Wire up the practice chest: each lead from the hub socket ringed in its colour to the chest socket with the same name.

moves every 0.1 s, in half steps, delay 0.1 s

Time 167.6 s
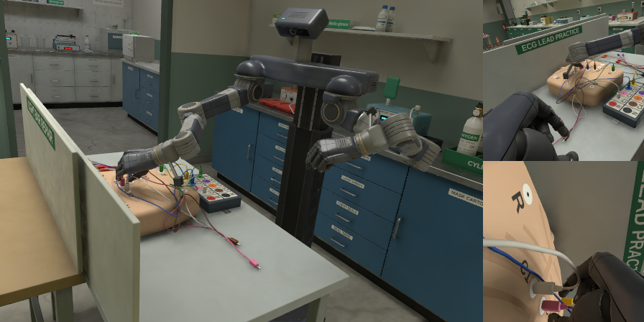C519 R421613528452572550419485444012t515528625i515566625m506543574r490540566l479539559e462575596 L559581496475585546597521515011t515472625i515435626m507457574r490459566l479461560e646572527

R536450497469494473500e467486529
R542472506456494461500
R562484494456494461500
R587494474461496467500
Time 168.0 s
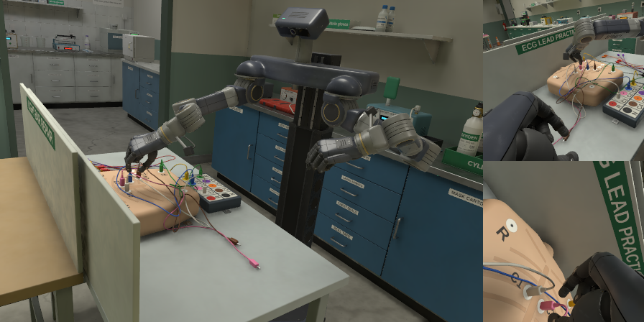C519 R430606526468590528418488444012t515528625i515566625m506543574r490540566l479539559e457574603 L559581496475585546597521515011t515472625i515435626m507457574r490459566l479461560e646572527

R602498458469498473500
R605498454473498477500e526514475
R605500454476498478500e528512474
R601502454474498479500e532516474
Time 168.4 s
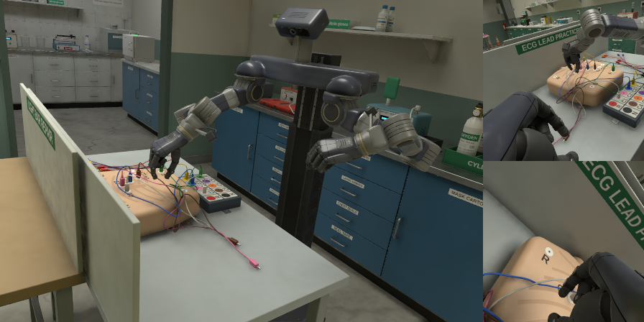C519 R455606514488599503417491445012t515528625i515566625m506543574r490540566l479539559e461580600 L560581495475585547597521515011t515472625i515435626m507457574r490459566l479461560e646572527

R599506453474498479500e536520475
R599508453473498477500e536522477
R599512451471498477500e537528481
R597516451469498475500e536532487
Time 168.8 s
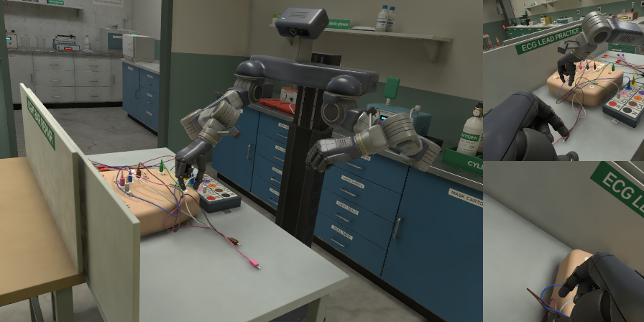C519 R478608502505598482417494445012t515528625i515566625m506543574r490540566l479539559e469585595 L560581496475585546597521515011t515472625i515435626m507457574r490459566l479461560e646572527

R595522452469498473500e537534491
R591528452467498474500e538536495
R584538452467500474500e539540501
R581546452467500474500e541542502
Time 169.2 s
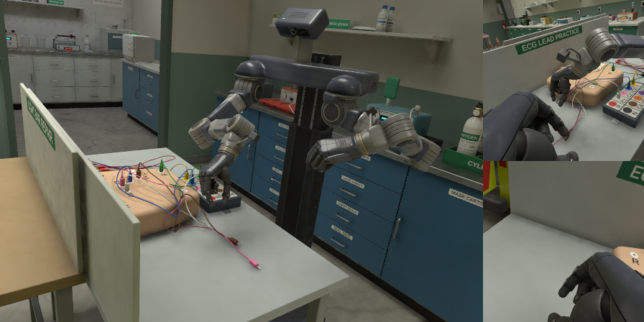C519 R497613491521590462416497445012t515528625i515566625m506543574r490540566l479539559e475591594 L560581496475585546597521515011t515472625i515435626m507457574r490459566l479461560e646572527

R576556451467500474500e542542506
R569564454469500475500e543538504
R554566461479500484500e540526498
R539562470488500490500e539514491
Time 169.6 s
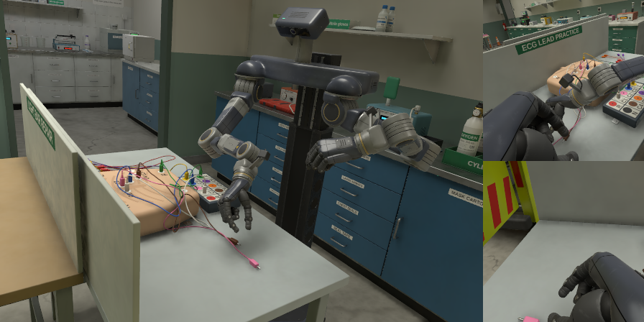C519 R515627478537573443416500445012t515528625i515566625m506543574r490540566l479539559e486601594 L560581496475585546597521515011t515472625i515435626m507457574r490459566l479461560e646572527

R525550479e531504490
R512538488e522500490
R503520495e511498494
R500504500498502500500e504498497
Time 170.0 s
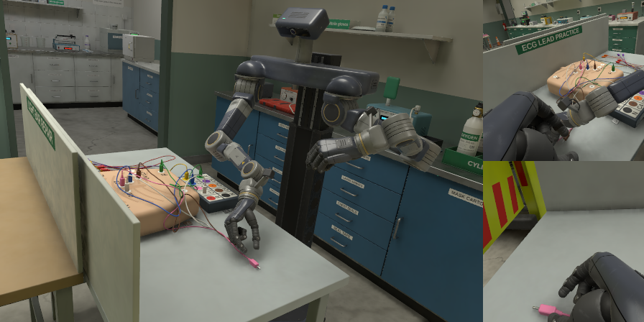C519 R519636474539571441416501445012t515528625i515566625m506543574r490540566l479539559e491602592 L560581496475585546597521515011t515472625i515435626m507457574r490459566l479461560e646572527

R498498502
hold
R498500502
R502508498500496500500
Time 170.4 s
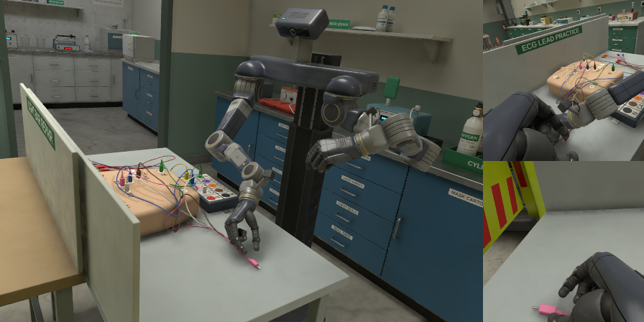C519 R518636474538571440416500446012t515528625i515566625m506543574r490540566l479539559e491602592 L559581496475585546597521515011t515472625i515435626m507457574r490459566l479461560e646572527

R505516493500494500500
R506520489498494500500
R510520488498494500500
R508516490
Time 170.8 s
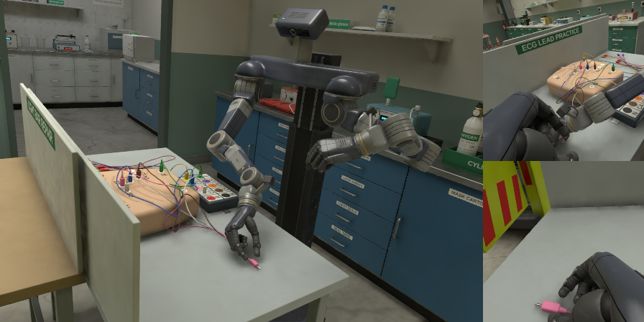C519 R520641471541570442418500442012t515528625i515566625m506543574r490540566l479539559e494601591 L559581496475585546597521515011t515472625i515435626m507457574r490459566l479461560e646572527

R507512493
hold
R500500502t500501499
Rt499505499i500497500
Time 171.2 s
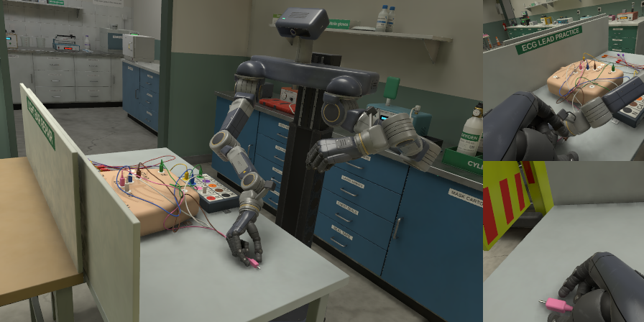C519 R521642470541570442419500442012t516528625i515566625m506543574r490540566l479539559e495600590 L560581496475585546597521515011t515472625i515435626m507457574r490459566l479461560e646572527

Rt499506500
Rt499504500i500496500
Rt499504500i500496500
Rt499504500i500496500m500500501
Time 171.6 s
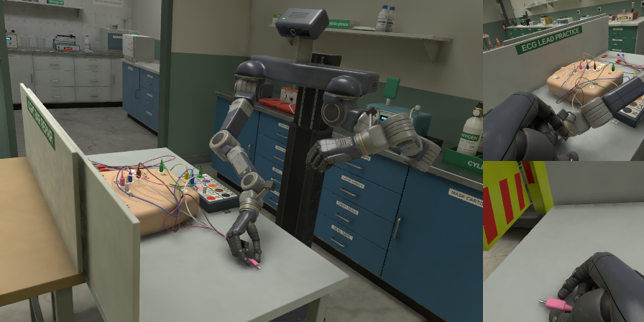C519 R521642470541570442419500442005t516533624i515562625m506543574r490540566l479539559e495600590 L560581496475585546597521515011t515472625i515435626m507457574r490459566l479461560e646572527

Rt499504500i500496500
Rt499501500i500499500
Rt500509497i502491497m500500499r500500499l500501499
Rt501518493i503483493m500500497r500500497l501500498
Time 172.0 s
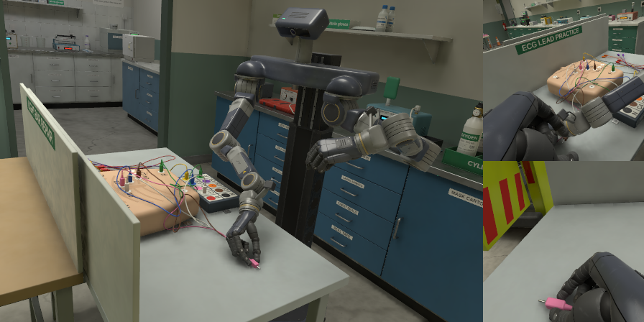C519 R521642470541570442419500442002t516534625i516560626m506543574r490540566l479539559e495600590 L560581496475585546597521515011t515472625i515435626m507457574r490459566l479461560e646572527

Rt500514495i502487495l501500497
Rt500510497i501491497m500500497r500500497l501501497
Rm500500497r500500497l501500497
Rm500500497r500500497l500500498
Rm500500497r500500497l500500498
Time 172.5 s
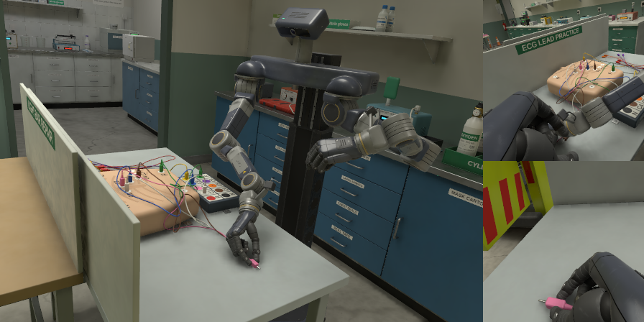C519 R521643470541570442419500442000t516536624i516559625m506544571r490540562l479540555e495600590 L559581496475585546597521515011t515472625i515435626m507457574r490459566l479461560e646572527

hold
R501494504m500500497r500501497l500501498
R507478513
R515458524m500500497l500501498
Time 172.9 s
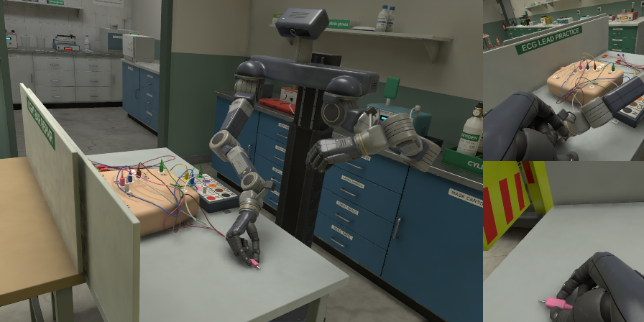C519 R521642470541570442419500442001t516536624i516559625m506544567r490541559l479540553e495600590 L559581496475585546597521515011t515472625i515435626m507457574r490459566l479461560e646572527

R527444544502498502500m500500497r499501498
R534436561505494505500t501512496i502489496l500501499e473508519
R529428566515482514500t501514495i502487495m500501498r499501499e465488507
R516418564527468523500t502517494i503484494r500501499e459464489
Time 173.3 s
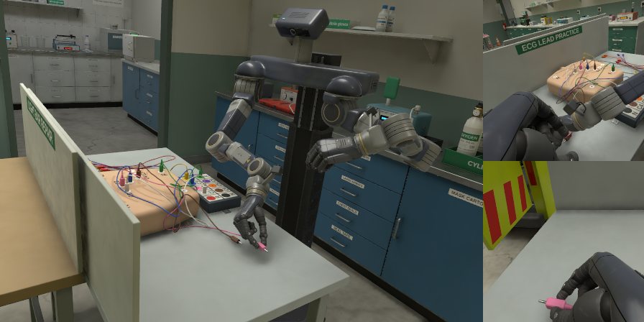C519 R527630481541573446421499439001t516536624i516559625m506544564r490542556l478541551e489602594 L560581496475585546597521515011t515472625i515435626m507457574r490459566l479461560e646572527

R499408557532462529500t502519493i503482493e457446480
R483402552530460531500t502521491i504480491e459434475
R470404555526460532500t502523490i504478490r500501500e457430480
R460412560523462534500e455434488
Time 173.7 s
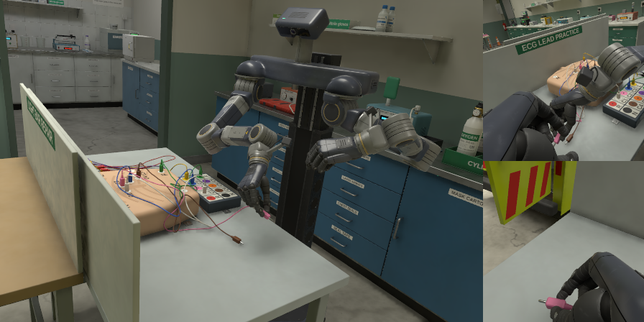C519 R525611494534590474440499420000t516537624i519559625m506545563r490543556l478541551e479589590 L559581496475585546597521515011t515472625i515435626m507457574r490459566l479461560e646572527

R453426572521462537500i501477490e453444501
R446442581519462537500t505522491e450454514
R441458588515464536500e444464527
R436472593513466534500
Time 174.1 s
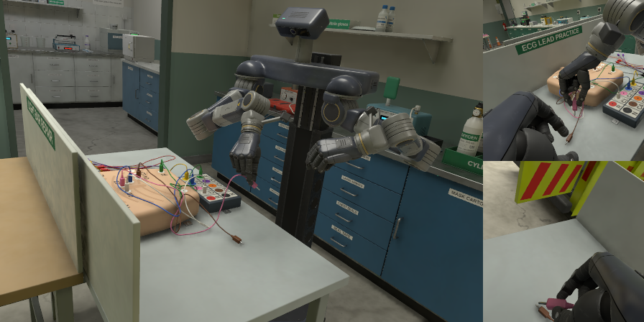C519 R516598508516598492461499408000t514537624i516559625m506545563r490543556l478541551e471581591 L560581496475585546597521515011t515472625i515435626m507457574r490459566l479461560e646572527

R433484598511468535500
R434492602508470533500
R434498604506470533500e444496572
R434502602505468536500e443496584
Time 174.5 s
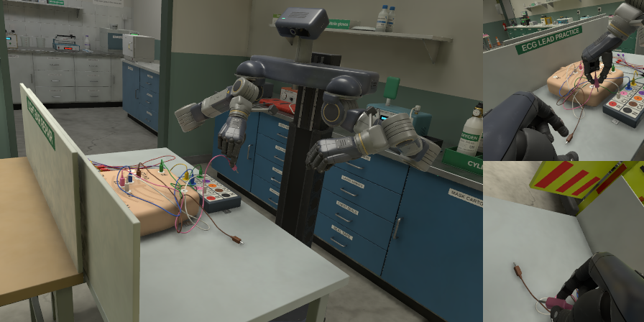C519 R501594529491600500485499401000t516537624i516559625m506545563r490543556l478541551e458579603 L559581496475585546597521515011t515472625i515435626m507457574r490459566l479461560e646572527

R437506599503466538500e448500593
R441512599500464541500e455506606
R444520592494460546500e462512625
R450532583493456548500e476520643
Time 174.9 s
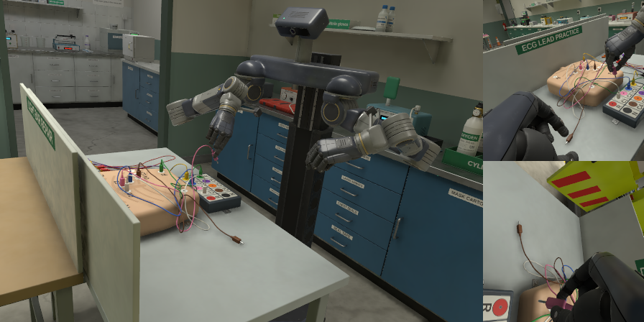C519 R486595550463593495510499401000t516537624i516559625m506545563r490543556l478541551e447580624 L559581496475585546597521515011t515472625i515435626m507457574r490459566l479461560e646572527

R462554568490458545500e499534655
R472574554487464539500t503516494i503484494r500500499e522542663
R482584536489476527500t502509497i502491497m500501499l500501499
R490588522494488511500t502510496i502490496l500501500
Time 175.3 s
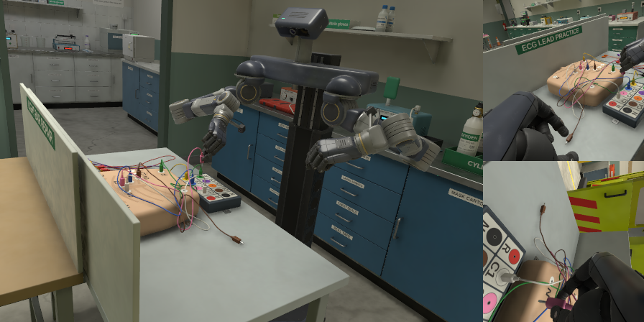C519 R477606564439575473540500408000t516537624i516559625m506545563r490543556l478541551e447587657 L559581496475585546597521515011t515472625i515435626m507457574r490459566l479461560e646572527

R496580511499494504500t501509497i501490497
R499562506m500500501
R501534504
hold
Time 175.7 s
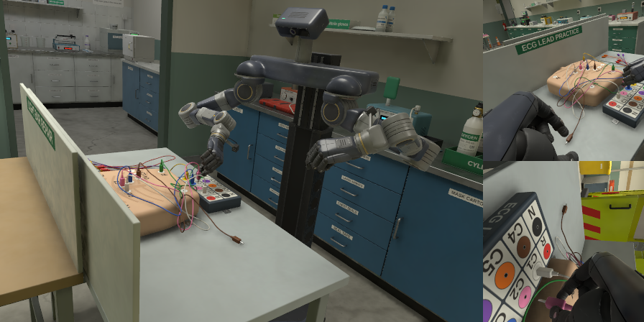C519 R475623567436570468546500411002t517536624i516559625m506546562r490543555l478542551e455594672 L559581496475585546597521515011t515472625i515435626m507457574r490459566l479461560e646572527

hold
R498500502
hold
R500500502
R502502502
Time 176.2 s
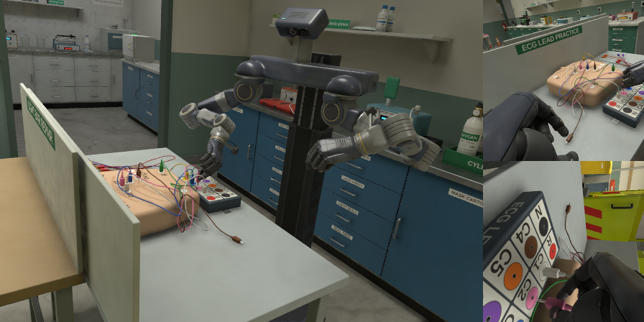C519 R475624567437570468546500411002t517536624i516559625m506546563r490543555l478542551e455594672 L559581496475585546597521515011t515472625i515435626m507457574r490459566l479461560e646572527

R503506504
R501508504
R500510502
R500512502
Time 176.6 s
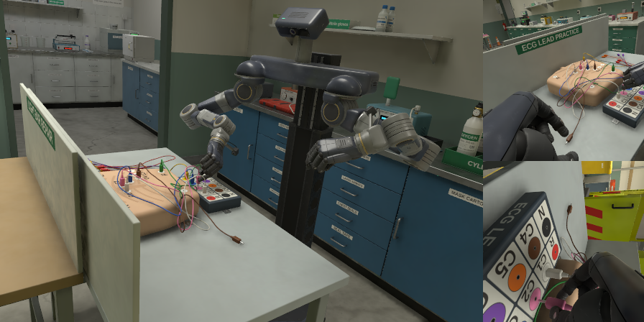C519 R475626567437570468546500411002t517536624i516559625m506546563r490543555l478542551e456595673 L559581496475585546597521515011t515472625i515435626m507457574r490459566l479461560e646572527

R500512502
hold
hold
R499506504495500497500
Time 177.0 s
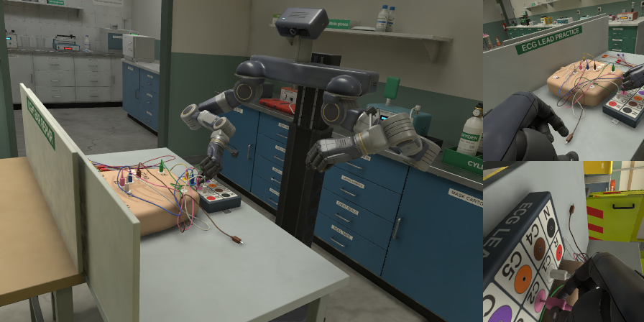C519 R476627567437570468546500411002t517536624i516559625m506546563r490543555l478542551e456595673 L559581496475585546597521515011t515472625i515435626m507457574r490459566l479461560e646572527

R499512504491500496500t500511497i502489496
R497514507491500494500t501514495i503486494
R497514507491500496500t501516494i503483493
R497516505493500495500t503519493i503481492
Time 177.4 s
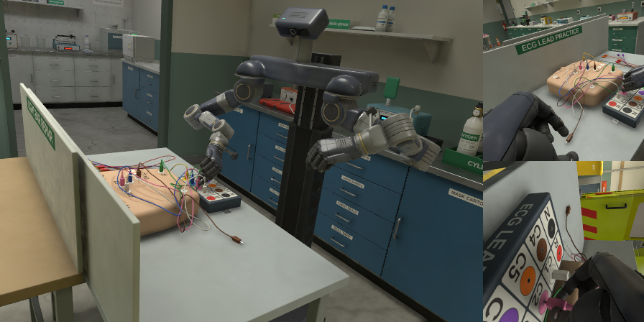C519 R476629567439570463546493411001t515536624i516559625m506546563r490543555l478542551e460596679 L560581496475585546597521515011t515472625i515435626m507457574r490459566l479461560e645572527

R497518505493500495500t504521492i504478491
R495520505493502495500t506523490i505476489
R495520505493502495500t507525489i505475488
R495518507495500495500t507524490
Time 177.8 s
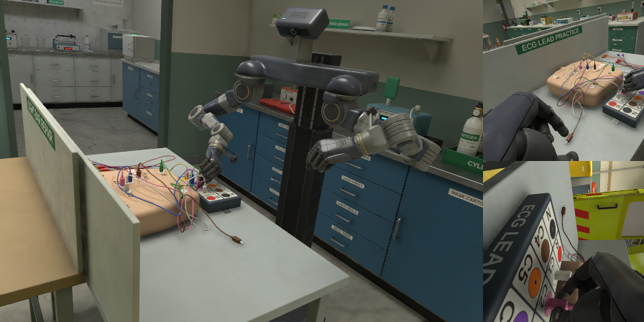C519 R476631568441569458545485412000t513538623i516559625m506546563r490543555l478542551e465598684 L560581496475585546597521515011t515472625i515435626m507457574r490459566l479461560e645572527

R495520507495500495500i505474488
hold
Rt506523490i505474488
hold
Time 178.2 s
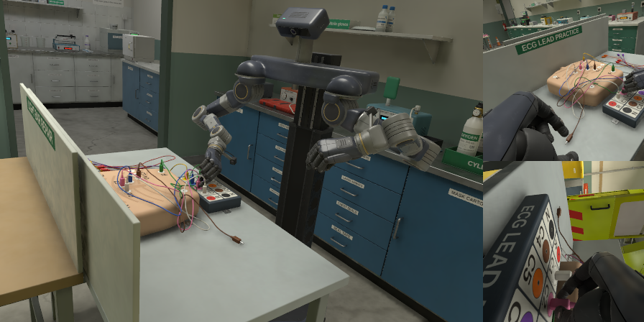C519 R476631568442568455545481413000t511539623i516560625m506546563r490543555l478542551e467598687 L560581496475585546597521515011t515472625i515435626m507457574r490459566l479461560e645572527

hold
R496508503t506517493i504480492
R498502502t502506498i501493498
R500500502t500499500i499500500
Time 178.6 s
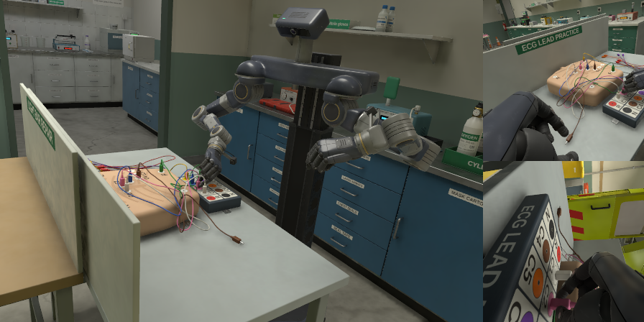C519 R476631568442569456545482413000t510539622i517561625m506546563r490543555l478542551e467598686 L559581496475585546597521515011t515472625i515435626m507457574r490459566l479461560e645572526

R500500502t500498500i499502500
Rt500497500i499503500
R500498502t501496500i500503499
Rt500497500
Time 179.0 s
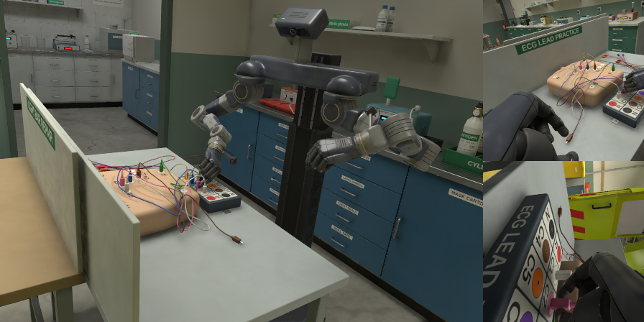C519 R476631568442569457545482412005t510535622i515564625m506546563r490543555l478542551e466598686 L559581496475585546597521515011t515472625i515435626m507457574r490459566l479461560e645572527

R500498502t502496501i500501500m500499503r500498502l500498502
Rt503496501r500499503l500499502
Rt504496501m500499507r500498507l501498505
Rt503497501m500500503l501499503
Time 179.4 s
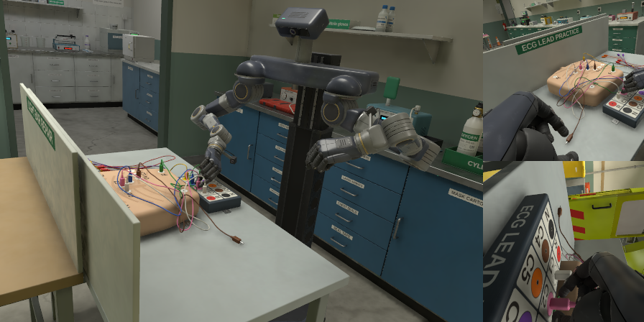C519 R476631568443569457545482412009t513531623i515565625m506544567r490541559l478541553e466598686 L559581496475585546597521515011t515472625i515435626m507457574r490459566l479461560e646572527

Rm500498505r500499503l501498504
Rm500499504r500500502l501498503
R502500500m500499504r500500502
Rr500500502l500500502
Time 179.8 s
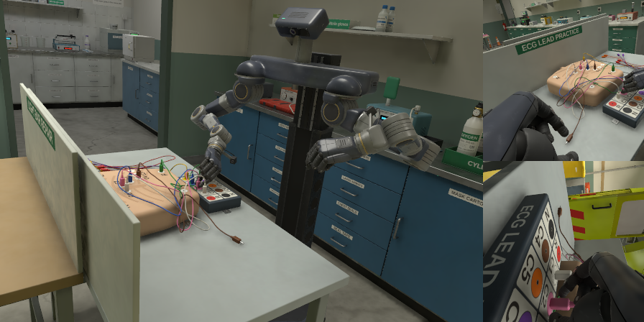C519 R476631568443569457545482412010t515529624i515565625m506543572r490540563l479538558e466598686 L559581496475585546597521515011t515472625i515435626m507457574r490459566l479461560e646572527

Rm500501502r500500502
Rr500500502
Rl500501501
R505488505
R514470512
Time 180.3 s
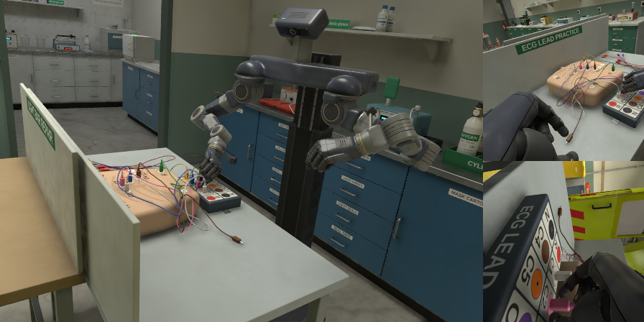C519 R476631568443569457545482412011t515529624i515565625m506544574r490540566l478539559e466598686 L559581496475585546597521515011t515472625i515435626m507457574r490459566l479461560e646572527

R520448510503504495500
R527430505510512486500
R529432491514518475500
R522446476518524464500
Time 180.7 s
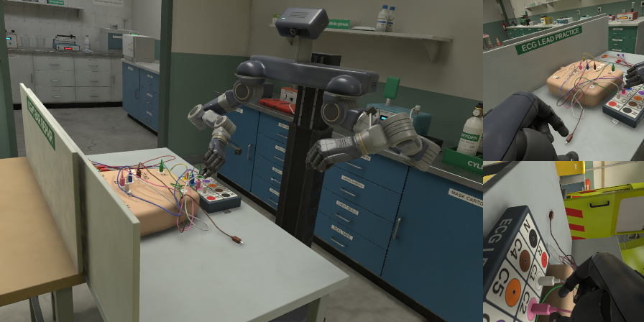C519 R480621569444573461540483410011t515529624i515565625m506544574r490540566l478539560e462597681 L559581496475585546597521515011t515472625i515435626m507457574r490459566l479461560e646572527

R516458464520528457500e467520360
R516466444517532452500e472502351
R518472421515536448500e487496354
R521480408510536447500e504494369
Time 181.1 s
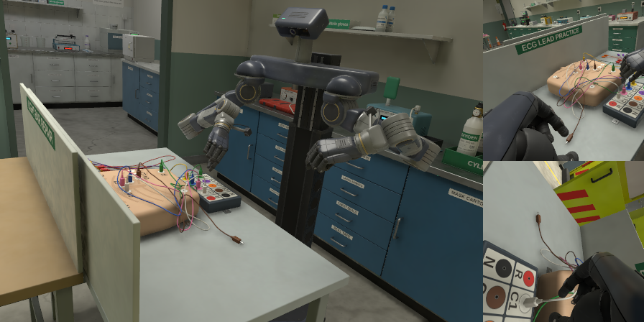C519 R485612561465592482516487402011t515529624i515565625m506544574r490540566l478539560e455602652 L559581496475585546597521515011t515472625i515435626m507457574r490459566l479461560e645572527

R524488400505534450500e514494392
R525494398500530455500e521496408
R525498398496530458500e526498422
R525504398492532457500e533506437
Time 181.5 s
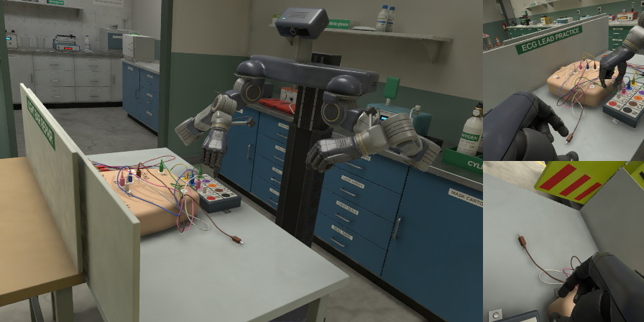C519 R492610537503600492484493402011t515529624i515565625m506544574r490540566l478539560e459600622 L560581496475585546597521515011t515472625i515435626m507457574r490459566l479461560e646572527

R522512402490534455500e538514452
R520524413485536452500e542530476
R516534424480540449500
R515550438476542450500
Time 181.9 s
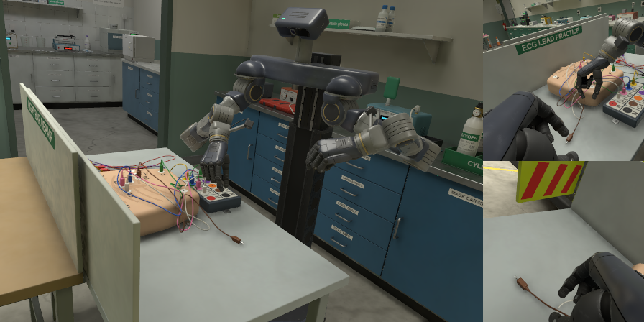C519 R498612518531594483460497408011t515529624i515565625m506544574r490540566l478539560e465603615 L560581496475585546597521515011t515472625i515435626m507457574r490459566l479461560e646572527

R513566453473540454500
R516576464475532466500
R517576472484520481500
R515564481490510492500
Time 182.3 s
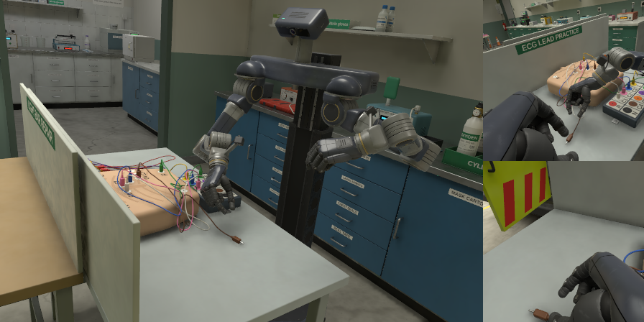C519 R502625505552574457436501424011t515529624i515565625m506544574r490540566l478539560e478616620 L559581496475585546597521515011t515472625i515435626m507457574r490459566l479461560e646572527

R512548490
R506526497
hold
R500500502
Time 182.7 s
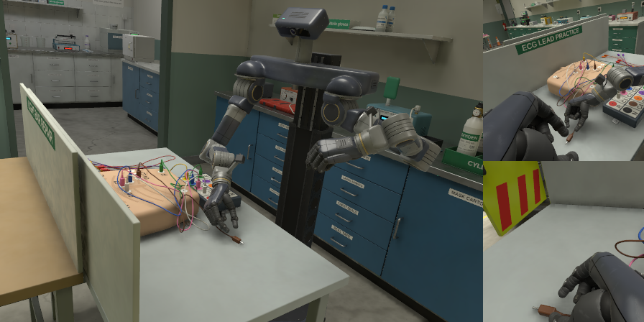C519 R505636501553570452432501426011t515529624i515565625m506544574r490540566l478539560e484619622 L560581496475585546597521515011t515472625i515435626m507457574r490459566l479461560e646572527

hold
hold
R504506499e493494497
R509514496e497496494
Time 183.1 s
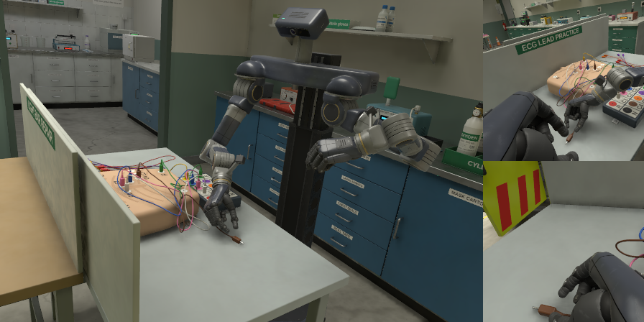C519 R505636501553570452432501426011t515529624i515565625m506544574r490540566l478539560e484619622 L559581496475585546597521515011t515472625i515435626m507457574r490459566l479461560e646572527

R511518494500498502500
R515522491
R513518492
R509514494498500500500
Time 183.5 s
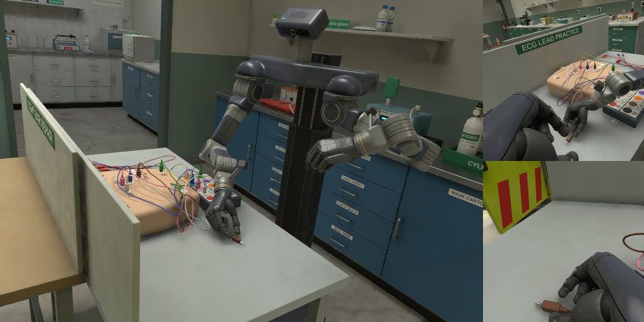C519 R507641499552571453433500426011t515529624i515565625m506544574r490540566l478539560e484618620 L559581496475585546597521515011t515472625i515435626m507457574r490459566l479461560e646572527

R504506497
R502502502
Rt500499500
Rt500501500i500498500
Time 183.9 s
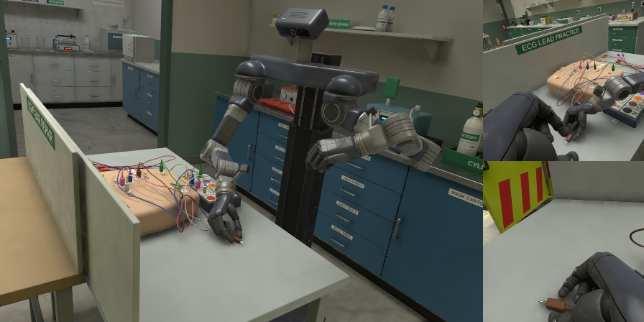C519 R509642498552571452433499426010t516529624i515565625m506544574r490540566l478539560e485618619 L559581496475585546597521515011t515472625i515435626m507457574r490459566l479461560e646572527

Rt499504500i500496500
Ri500496500
Rt499504500i500496500
Rt499504500i500496500
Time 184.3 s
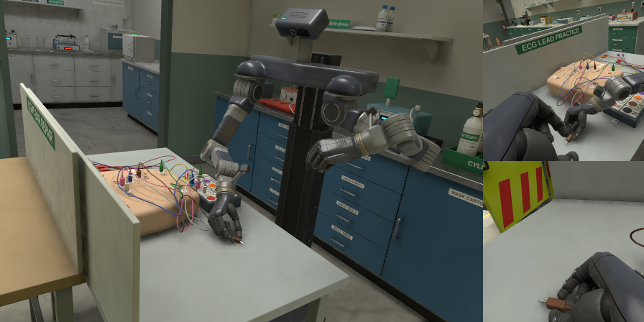C519 R509643498552571453433500426005t516532624i516561625m506544574r490540566l478539560e485619619 L560581496475585546597521515011t515472625i515435626m507457574r490459566l479461560e646572527

Rt499504500i501495500
Rt499504500i501495500
Rt499508498i501492498r500500499l500500499
Rt501518494i503482493m500500497r500500497l500500497
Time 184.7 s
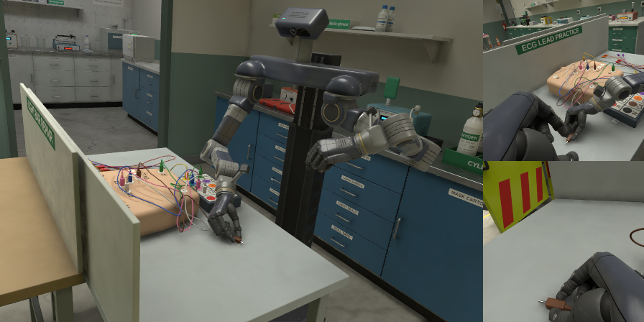C519 R509642498552571452433500426002t516534625i516559626m506544574r490540566l478539560e485619619 L559581496475585546597521515011t515472625i515435626m507457574r490459566l479461560e646572527

Rt502527489i505473488l501500497
Rt502527489i505474488m500500497r500500497
Rm500500497r500500497l501501498
Rm500500497r500500497l501500498
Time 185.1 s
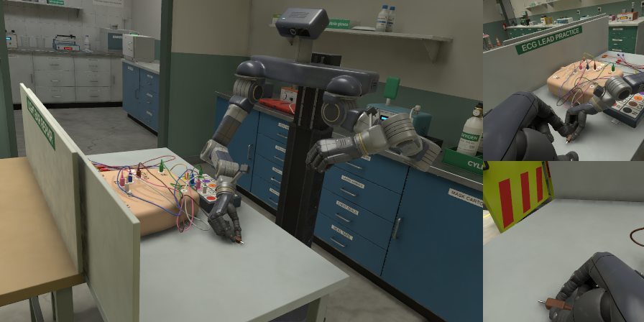C519 R509643498552571453433500426000t517535625i516557626m506544569r490540561l479540555e485619619 L560581496475585546597521515011t515472625i515435626m507457574r490459566l479461560e646572527

Rm500500497r500500497l500500498
Rm500500497r500500497l500500498
R500498502
R503484506m500500497r500501498l500501498
R508464511t501525490i504476489m500500497r500501498l500501498
R516444521502496502500t500518494i503483494
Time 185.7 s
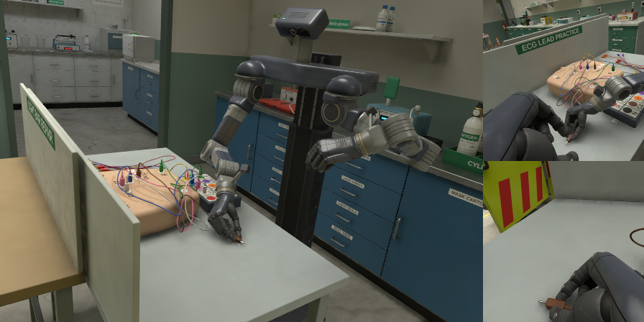C519 R509640499552571453433500426000t516535625i516557626m507544565r491541558l479540553e485619619 L559581496475585546597521515011t515472625i515435626m507457574r490459566l479461560e646572527

R526434530505490505500t500513496i502487496m500501498r499501498l500501499
R524426532511474516500t501514496i501486495l500501499
R516420532517458527500t502517494i503482493r499501499e441442454
R506414531518450533500t502520493i503480492r500502500
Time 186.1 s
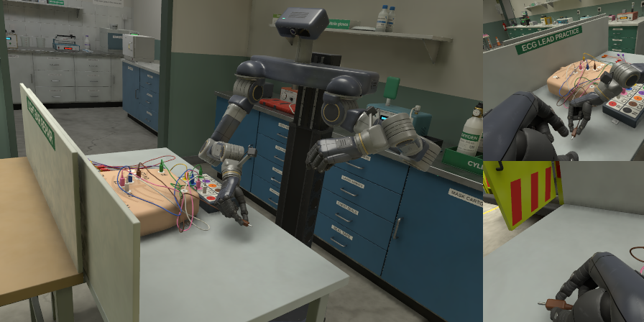C519 R514628504552576461440500420001t515535625i516558626m507545563r490542556l478542551e482616617 L560581496475585546597521515011t515472625i515435626m507457574r490459566l479461560e646572527

R500408531517450535500t502523491i503477490
R494408534515452536500t503525490i503475489r500501500
R491410540511450537500t503527488i504473487
R485422552505450538500t504527489i504473487
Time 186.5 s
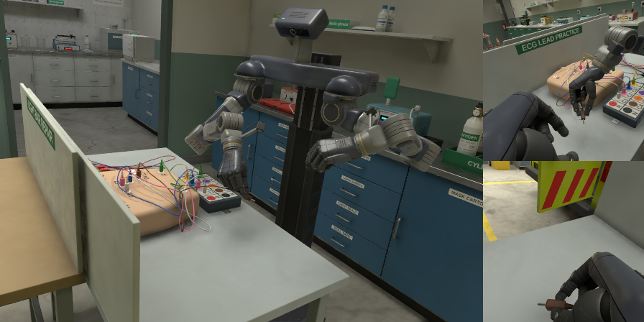C519 R513608513536593491477500403000t514536625i517557626m507545563r490543556l478542551e467595604 L559581496475585546597521515011t515472625i515435626m507457574r490459566l479461560e646572527

R481436561502450540500e460438493
R479454571500448541500e459450510
R476468580497448539500
R474482588493452536500
